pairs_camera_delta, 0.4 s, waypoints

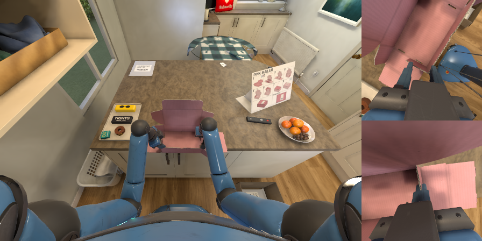R 129 94 819, -1 33 94, 100 -1 1, 2. L -110 123 733, 26 40 88, 34 81 -47, 46. Base. Head 0 52. Camera 1663, 0 -62 -78

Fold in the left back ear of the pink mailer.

R: position x=+1 y=+6 z=+10 rotation rx=-0.8 ry=+0.0 rz=-0.1 grip=-2 | L: position x=-48 y=-14 z=+23 rotation rx=-14.2 ry=+2.7 rz=-29.3 grip=-42 | base forward=+0 left=+0 turn_left=+0.0
